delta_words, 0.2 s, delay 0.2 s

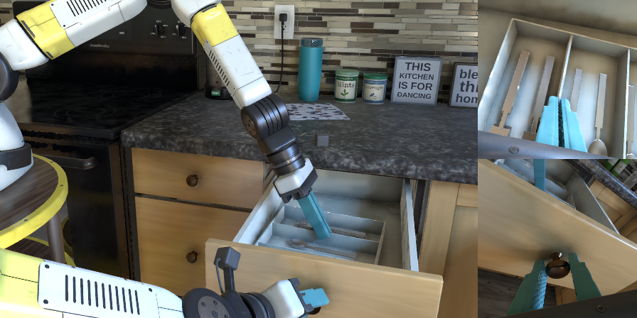R 110 442 597, 60 37 71, 68 -71 -20, 31. L 174 451 847, 46 87 -19, -37 0 -93, 2. Camera 484, 0 33 94, 100 -1 0

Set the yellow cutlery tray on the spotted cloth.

R near 6 cw 1 close 31 L left 1 up 5 near 1 tipaway 0 close 2
